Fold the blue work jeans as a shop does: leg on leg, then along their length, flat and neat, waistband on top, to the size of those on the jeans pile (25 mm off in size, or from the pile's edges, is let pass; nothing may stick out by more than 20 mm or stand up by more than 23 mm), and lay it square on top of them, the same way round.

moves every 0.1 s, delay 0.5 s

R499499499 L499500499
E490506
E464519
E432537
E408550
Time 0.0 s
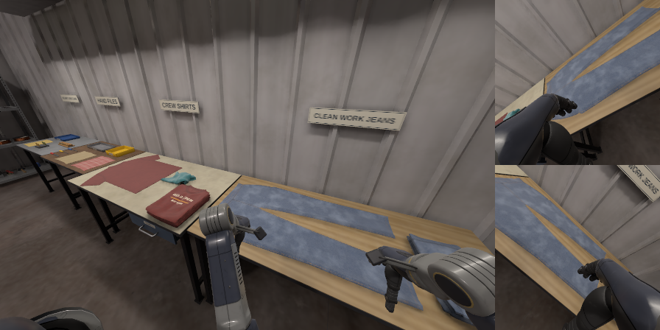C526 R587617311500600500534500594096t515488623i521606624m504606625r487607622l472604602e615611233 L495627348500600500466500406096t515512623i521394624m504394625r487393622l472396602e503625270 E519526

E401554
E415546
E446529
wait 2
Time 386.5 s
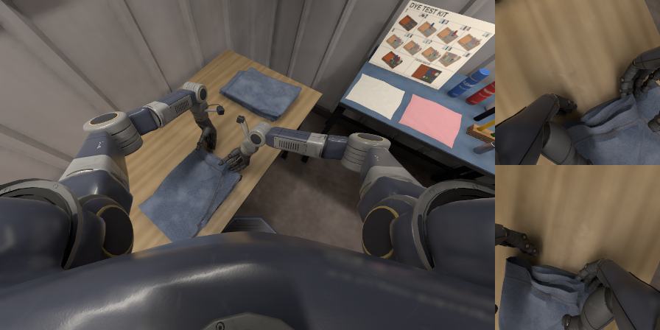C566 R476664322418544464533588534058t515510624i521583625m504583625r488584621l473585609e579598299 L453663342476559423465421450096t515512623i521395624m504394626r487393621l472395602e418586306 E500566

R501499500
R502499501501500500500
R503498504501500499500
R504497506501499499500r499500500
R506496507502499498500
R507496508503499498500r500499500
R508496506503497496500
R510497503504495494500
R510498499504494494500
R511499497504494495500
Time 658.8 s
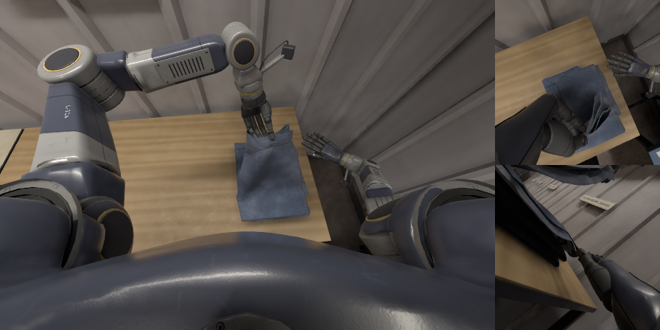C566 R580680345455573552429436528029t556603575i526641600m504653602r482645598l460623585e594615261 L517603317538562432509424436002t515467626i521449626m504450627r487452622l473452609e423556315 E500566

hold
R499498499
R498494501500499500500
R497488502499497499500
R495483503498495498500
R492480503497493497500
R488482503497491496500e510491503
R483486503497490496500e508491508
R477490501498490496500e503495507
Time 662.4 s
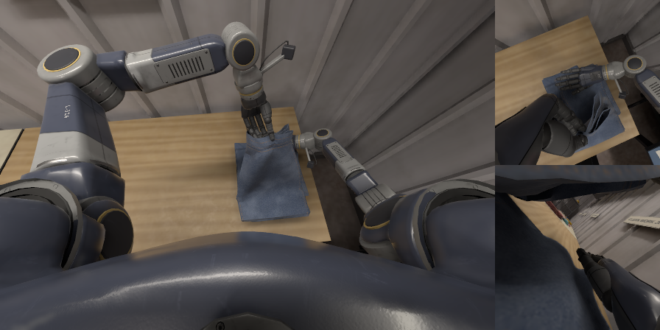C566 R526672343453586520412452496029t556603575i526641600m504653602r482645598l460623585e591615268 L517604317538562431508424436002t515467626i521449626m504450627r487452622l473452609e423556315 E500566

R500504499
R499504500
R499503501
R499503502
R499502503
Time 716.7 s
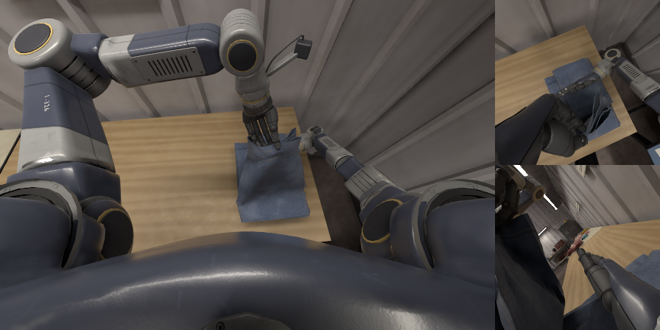C566 R527646313455517412411489543028t556604574i526641600m504653602r482645597l460622585e587610281 L519593305538569439509431428002t515466626i521449626m504450627r487452622l473452609e423547315 E500566

R517502514514502497500
R517503514514501497500e507488506
R517503514515501497500
R516504514515501496500
R515505514514501496500l500501500
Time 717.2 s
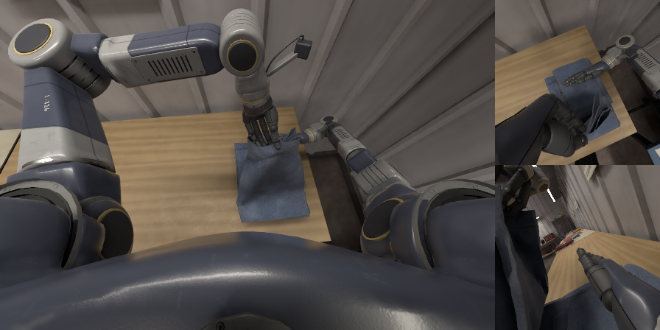C566 R536648322454540421411482543028t556604574i526641600m504653602r482645597l460622585e591606282 L519593305538569439509431428002t515466626i521449626m504450627r487452622l473452609e423547315 E500566

R515505514514501496500
R515506513514501496500
R515506514515502495500l500500499
R514506513514501495500l500501498
R513506512512501496500
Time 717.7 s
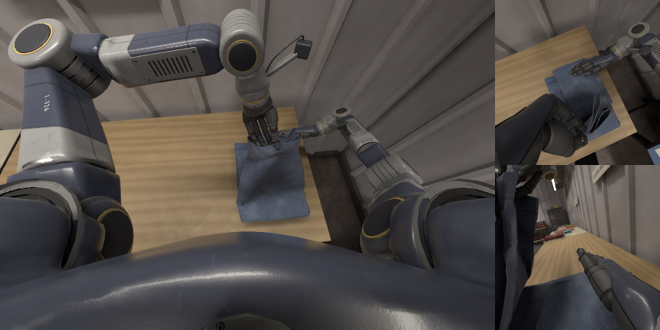C566 R546651331455563436411476539028t556604574i526641600m504653602r482645597l460622585e595601284 L519594305538569439509431428002t515466626i521449626m504450627r487452622l473452609e423547315 E500566

R510505510510501497500l500501499
R507504507508500497500l500501498
R504502503506500498500
R501500500
hold
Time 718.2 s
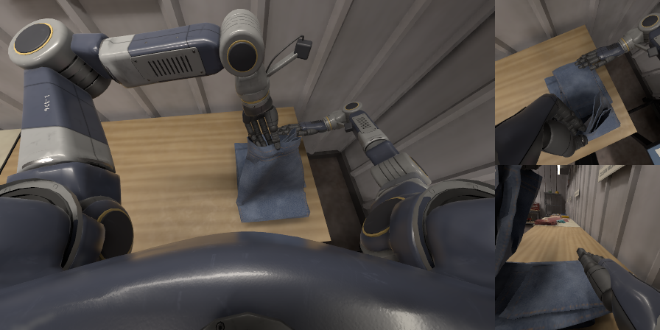C566 R555656340460581457410474534028t556604574i526641600m504653602r482645597l460622586e597600284 L519593305538569439509431428002t515466626i521449626m504450627r487452622l473452609e423547315 E500566

R499499499l500502498
hold
Rl500502497
Rl499502498
R499499498500499499500
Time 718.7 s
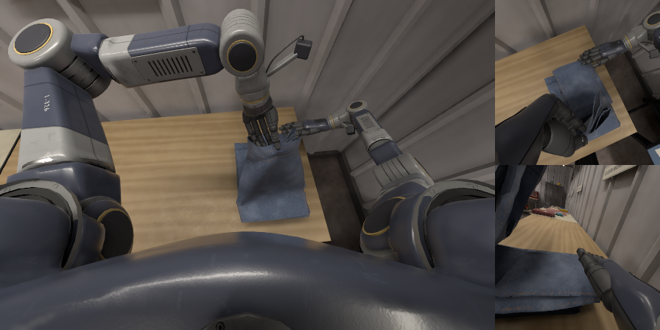C566 R558658344462586466409473532028t556604574i526641600m504653602r482645597l460621588e598599283 L519593305538569439509431428002t515466626i521449626m504450627r487452622l473452609e423547315 E500566

R499500497501497499500
R498501496502495499500
R497502495503492498500l500499501e498495507
R496503493504490498500e499494508
R496503492505489498500
R496503492505488497500
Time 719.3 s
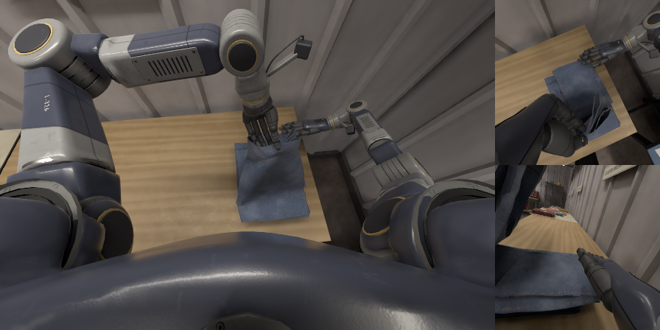C566 R558658344463586466409474531028t556604574i526641600m504653602r482645597l460624584e598599284 L519593305538569439509431428002t515466626i521449626m504450627r487452622l473452609e423547315 E500566

R496503491505488497500
R495503491505488498500
R495503491505488499500
R495502491505488499500
R494502490505488499500
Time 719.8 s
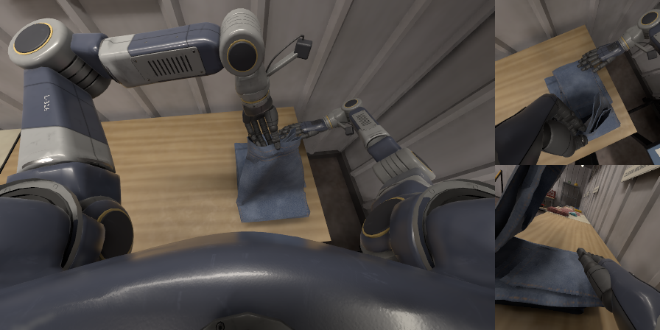C566 R557660341472590466404475513028t556604574i526641600m504653602r482645597l460623585e597597286 L519593305538569439509431428002t515466626i521449626m504450627r487452622l473452609e423547315 E500566

R494502490505488499500
R494502490505488499500
R494502489506488500500
R493501489506489500500
R493501490506489500500e501498500
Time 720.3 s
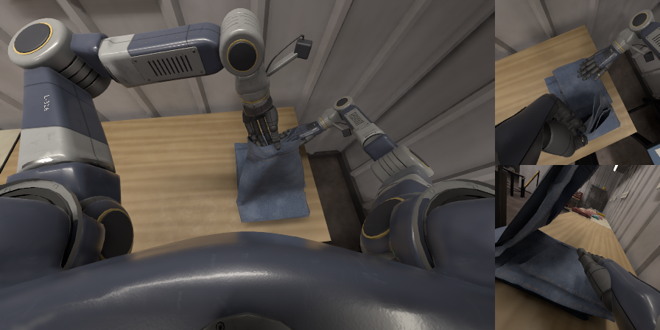C566 R555662337483594470403478488029t556604574i526641600m504653602r482645597l460623585e597597287 L519593305538569439509431428002t515466626i521449626m504450627r487452622l473452609e423547315 E500566

R493501490506488501500e501498501
R492501489506488501500
R492501488505489500500
R492501488506489500500
R491502487506488501500
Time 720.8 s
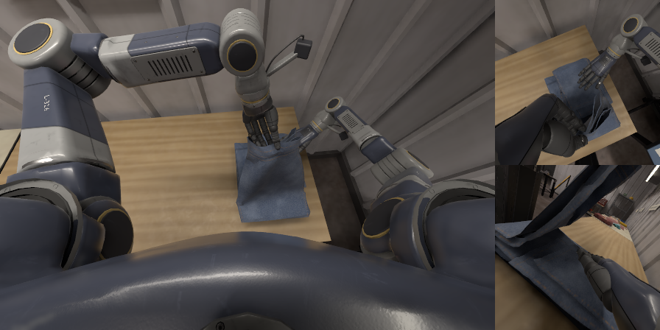C566 R552664331490597479409482461029t556604574i526641600m504653602r482645597l460623585e597598286 L519593305538569439509431428002t515466626i521449626m504450627r487452622l473452609e423547315 E500566

R490502486505488502500
R490503484505488501500
R491504483505489501500
R492505484505490501500e502501496
R492505485504492501500
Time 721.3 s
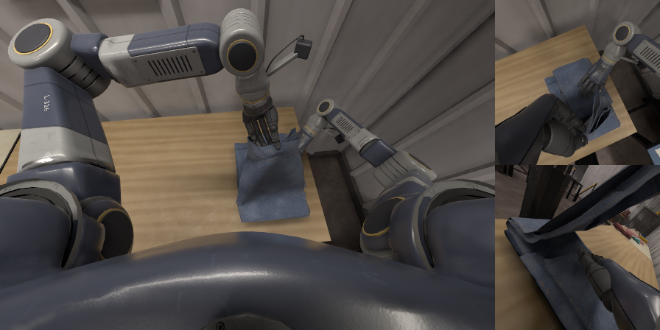C566 R548665326493599487420487442029t556604574i526641600m504653602r482645597l460623585e598599283 L519593305538569439509431428002t515466626i521449626m504450627r487452622l473452609e423547315 E500566

R493504487502494501500
R496503490501496501500
R498501495
R499500498
hold
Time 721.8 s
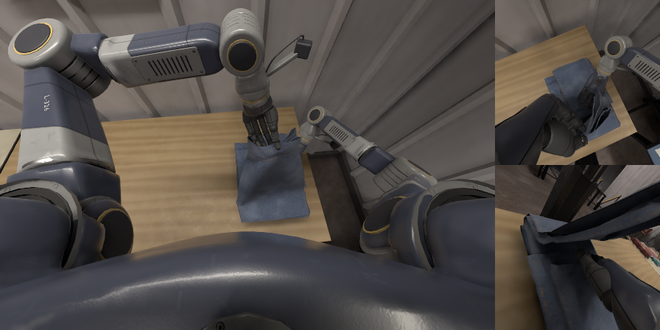C566 R544668319493600496434492425029t556604574i526641600m504653602r482645597l460623585e599601280 L519593305538569439509431428002t515467626i521449626m504450627r487452622l473452609e423547315 E500566

hold
R499500499
R500502499
R500504499
R500504498
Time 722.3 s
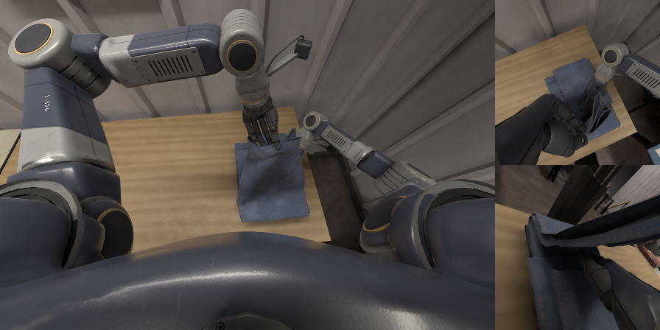C566 R542669316492600497438492422029t556604574i526641600m504653602r482645597l460623585e599602279 L519593305538569439509431428002t515467626i521449626m504450627r487452622l473452609e423547315 E500566

R499504498
R499504499
R500504499
R500504499
R500504498
R500504498
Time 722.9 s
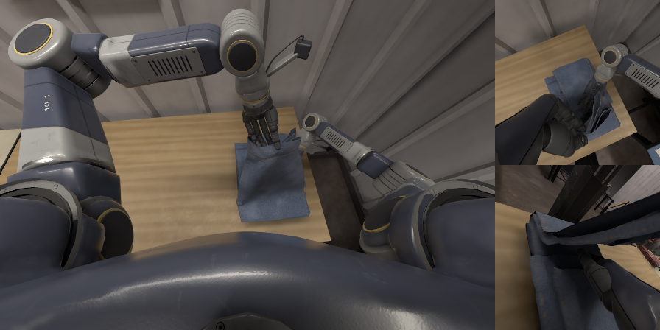C566 R542671315492600497438492422029t556604574i526641600m504653602r482645597l460623585e599602279 L519593305538569439509431428002t515467626i521449626m504450627r487452622l473452609e423547315 E500566

R500504499
R499504499
R499504499
R500505499
R500504499i500503496
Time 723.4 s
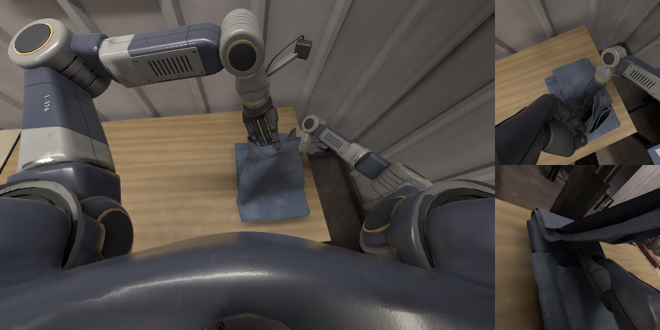C566 R542674315491600497438492422029t556604574i526641600m504653602r482645597l460623585e598603278 L519593305538569439509431428002t515467626i521449626m504450627r487452622l473452609e423547315 E500566

Ri501503496
Ri501503495
Ri501503495m501498501
hold
Ri501503495m501498502
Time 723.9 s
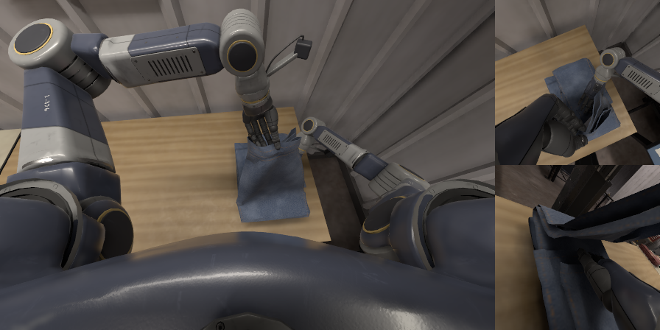C566 R542676315491600496438492422029t556604574i526642599m504654601r482645597l460623585e597604279 L519593305538569439509431428002t515466626i521449626m504450627r487452622l473452609e423547315 E500566

Ri501503494
Ri501503493
Ri501504492m501497503r500500501
R499501499i501502495
R499503499i500499502m501497503
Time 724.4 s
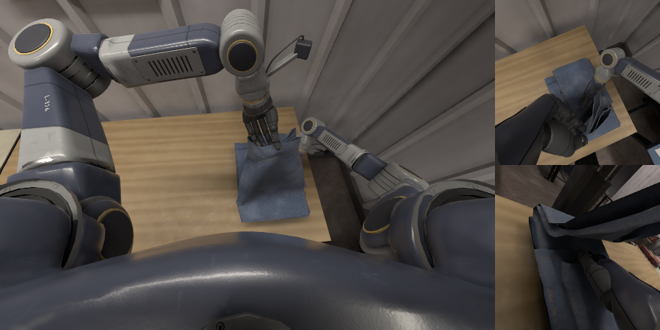C566 R542676315491600496438491422030t556604574i527643597m504654600r483645597l460623585e597604279 L519593305538569439509431428002t515467626i521449626m504450627r487452622l473452609e423547315 E500566

R499503499i499496507m501497504
R498502498i499496507r499500499
R497502497i499498504m501496505
R496501497i499498502m501496505r499499500
R496501497
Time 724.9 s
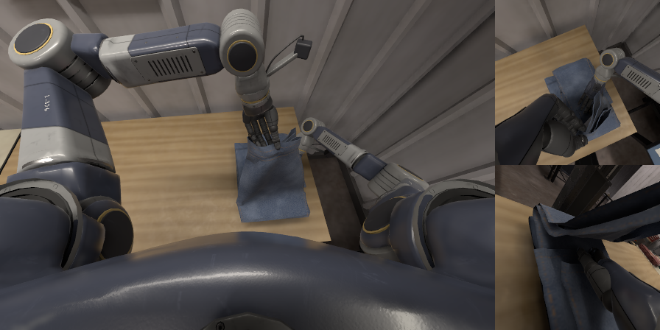C566 R542677315491599496438491422032t556604574i528647592m504654600r483646597l460623585e597604279 L519593305538569439509431428002t515467626i521449626m504450627r487452622l473452609e423547315 E500566

R495502497
R495502497i500499501
R495502496m499497504
R495502496
R495502497
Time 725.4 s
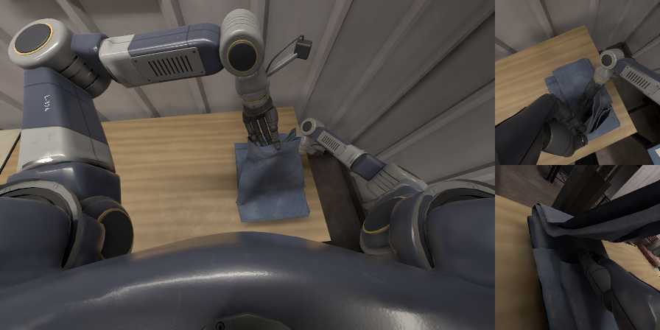C566 R541677314490599495438490422030t556604574i527644597m505653602r482645597l460623585e596605279 L519594305538569439509431428002t515467626i521449626m504450627r487452622l473452609e423547315 E500566

R495502497
R495502496m498497503
R495502497m498497502
Rm498497503
R497502498r501500500
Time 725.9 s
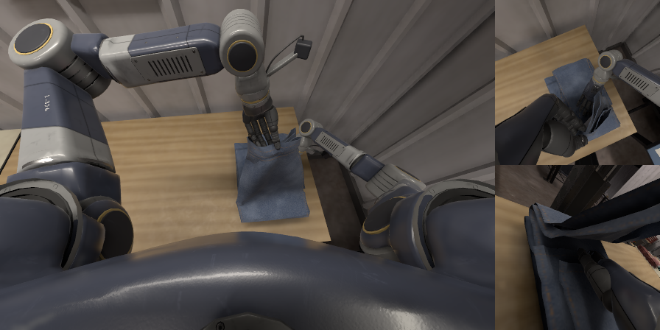C566 R539677314490599495438490422030t556604574i527643597m506654602r482644597l460623585e596605278 L518594305538569439509431428002t515466626i521449626m504450627r487452622l473452609e423547315 E500566

Rm497497503e502498501
hold
hold
Rm496497503
hold
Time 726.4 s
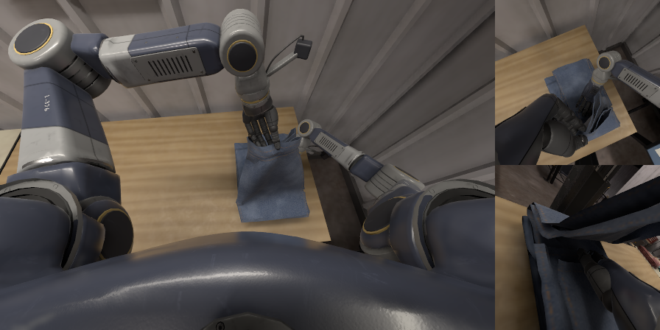C566 R538677313490599495438490422029t556604574i527643597m506653602r482644597l460623585e595606278 L519593305538569439509431428002t515466626i521449626m504450627r487452622l473452609e423547315 E500566

R498499499
R498494499503501498500i500500501m496498503
R500487501
R501480503502501497500
R505480508500503497500i500501498m501500500
R510484515498507498500i500502497m502502498
R512488519496509498500i500501499m503502498
